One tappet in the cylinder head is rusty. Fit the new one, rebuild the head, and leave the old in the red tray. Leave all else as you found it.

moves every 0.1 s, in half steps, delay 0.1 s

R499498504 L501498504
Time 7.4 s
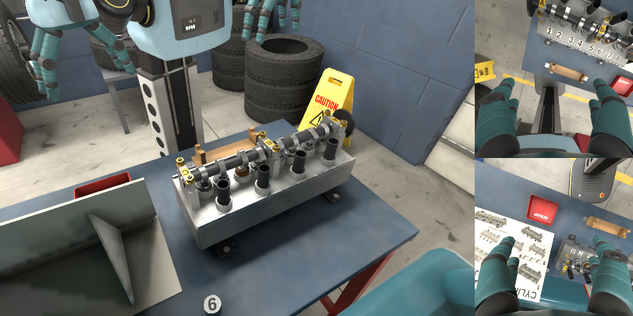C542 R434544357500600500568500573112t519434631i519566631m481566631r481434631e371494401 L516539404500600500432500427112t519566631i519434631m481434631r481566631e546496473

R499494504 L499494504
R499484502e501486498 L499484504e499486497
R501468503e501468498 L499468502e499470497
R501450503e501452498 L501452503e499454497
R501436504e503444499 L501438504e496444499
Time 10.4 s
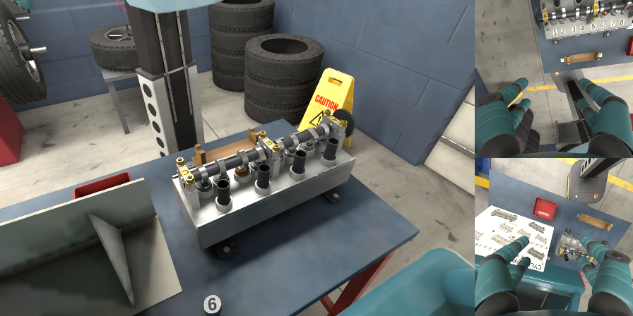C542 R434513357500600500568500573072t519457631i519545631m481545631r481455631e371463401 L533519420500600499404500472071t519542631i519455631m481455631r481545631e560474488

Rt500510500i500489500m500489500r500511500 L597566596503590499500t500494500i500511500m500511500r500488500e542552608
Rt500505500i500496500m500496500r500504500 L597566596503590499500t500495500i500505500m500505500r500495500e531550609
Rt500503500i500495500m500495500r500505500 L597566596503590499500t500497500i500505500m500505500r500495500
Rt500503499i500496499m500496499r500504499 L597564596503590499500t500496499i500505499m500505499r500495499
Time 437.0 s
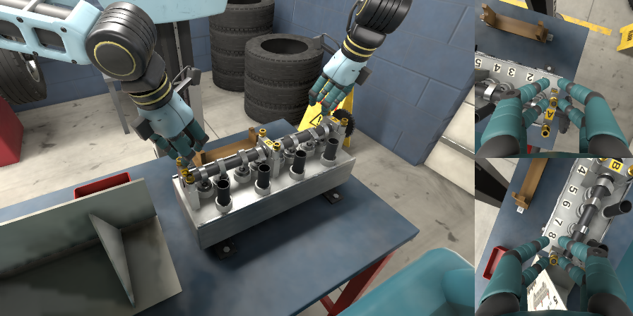C542 R472575346517596524580500440010t519487631i519513631m481514631r481485631e389503340 L547575389480595522573500569009t519512631i519487631m481486631r481514632e574508450

Rt500501499i500498499m500498499r500502499 Lt500498499i500502499m500502499r500495498
R498500503500504500500t500504497i500492496m500491496r500509496 L499500502498502499500i500501500m500504500r500497499
R499500502500508500500t500508496i500486493m500484493r500516493 L499500502500506500500m500504500r500496499
R499498502500518500500t500512494i500482490m500479489r500521489 L501500503500518500500t500501500m500505500r500495499
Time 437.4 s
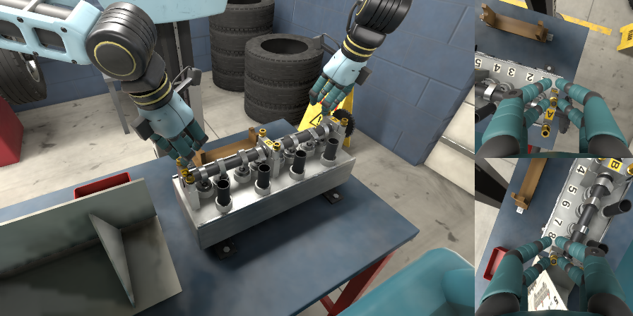C542 R472575346517596523579501439000t519491629i519507629m481512631r481487630e389503340 L547576389480596522573500568003t519509631i519490631m481487631r481513632e574508450

R501498498500534500500i500485491m500478488r500521489 L502498504500534500500m500505499
R503500495498568499500t500504499i500494497m500486494r500512495 L506500506500570500500m500506499r500494499
R504500491498602499500t500496502i500504502m500497499r500502500 L508500506500604500500
R503502488500628500500i500505502r500501500 L511500505506628502500m500507498r500493498e490492454
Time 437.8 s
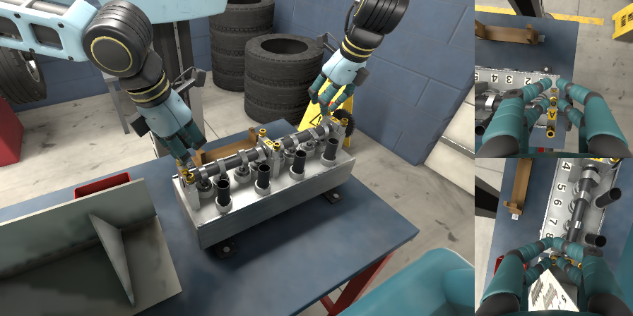C542 R473575345522596518562500422000t519493629i519505628m481511630r481489629e387503340 L548575389486596526588500548004t519510631i519490631m481487632r481513632e574508449

R502502487501638498500 L512498501513638499500
R498502484501642498500t500501499i500499499m500493497r500506498 L512498496519640496500m500507497r500492497
R496500485499642497500t500503498i500496498m500491496r500507497 L512498493523642491500m500508497
R495500487498644499500i500494498m500490496r500508497e519498493 L508498491523642487500r500491497
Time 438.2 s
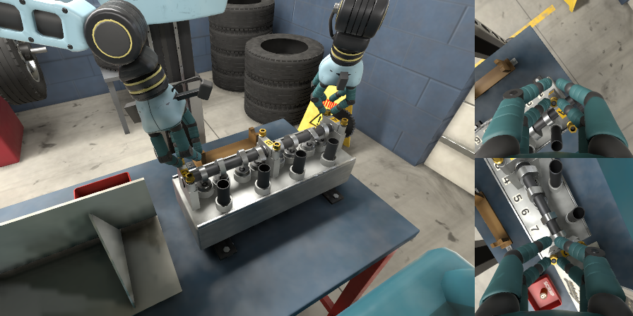C542 R474575342528596498491501400001t519491629i519508629m481512631r481488630e384503341 L551575389510594534597500474004t519510631i519490631m481488632r481513632e572507442

R492500487498644499500t500503499i500495498m500490496r500509497 L505496489521642483500
R488502489498644499500 L502496489518642481500m500509496r500491496
R487502491498644499500t500498501i500503501m500497499r500502499 L501498491512642482500m500510496r500490496
R484502494497644501500 L499498490506642487500e515472534
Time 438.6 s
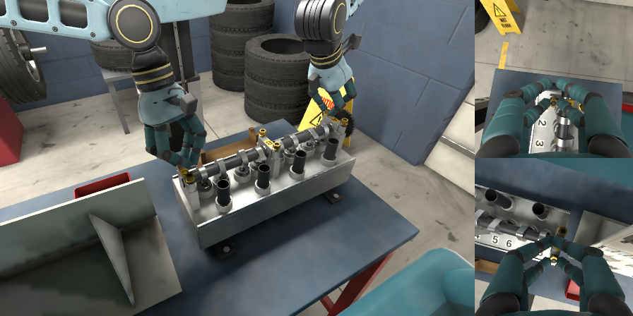C542 R472575339518596478422501437000t519492629i519505628m481511630r481488630e388503340 L553575387542588523548499412004t519510631i519490631m481487632r481512632e570505436

R482502498497644501500 L498498492502642494500m500511496r500490496
R484500502497644501500t500502500i500497499m500493497r500507498e559516494 L498498492499642497500
R483500503499642502500t500503499m500492497r500508498e560514497 L496500492500642500500m500512495r500489495
R486500507499642502500t500503499i500495499m500491497 L493500493504642505500
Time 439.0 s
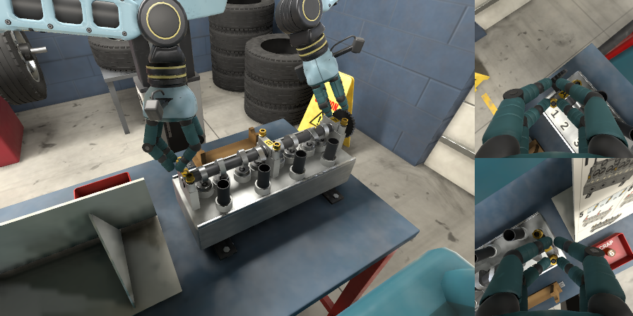C542 R469575338497596472401501513000t519491629i519507628m481512630r481488630e396506339 L553575385549586485470500405004t519510631i519490631m481487632r481512632e573501445

R486502510499642502500i500497499r500508497 L493500493510642509500m500513495
R487502513499644502500t500498501i500502501m500497499r500502500 L491500492515642513500r500488495
R488502514499644502500 L490502493521642512500m500513494e496488577
R492502516501644503500 L487500494523642508500r500487495e496492538
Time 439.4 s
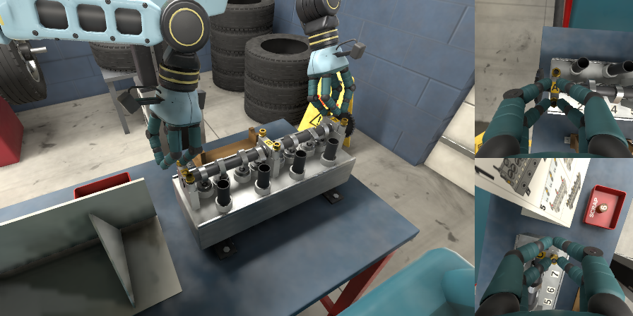C542 R466575340478596483440500580000t519491630i519506629m481512631r481488630e403509339 L552575383521590462411502455004t519510631i519490631m481488632r481512632e576500464

R493502517501644503500t500502499i500498499m500492497r500506498 L486500496523642506500m500514494e499496504
R498502518501642503500t500503499i500497499m500491497r500507498 L484500499521642502500e502498487
R500500517499642502500t500503499i500495498m500490496r500508497 L483500503514642500500r500486494e501494469
R503502517499644502500t500503499m500490496 L484500509508642498500m500515494
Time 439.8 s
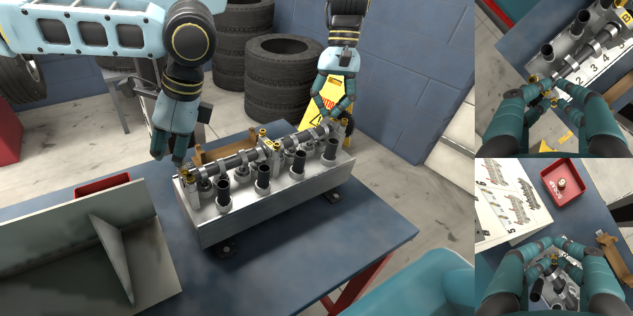C542 R466575343471596502506500600000t519492629i519506629m481512631r481488630e405513339 L549576382494595468403501524004t519510631i519490631m481488631r481512632e576499468

R506502516500644500500t500499500i500500499m500494498r500504498 L485500512504642501500r500485494
R508502513500644500500t500498501i500503501m500497499r500502499 L488498514502642501500
R510502509503636499500 L491498513502634501500m500516493
R507502507503598499500t500501499i500498499m500493497r500506498 L495498511501598503500r500485493
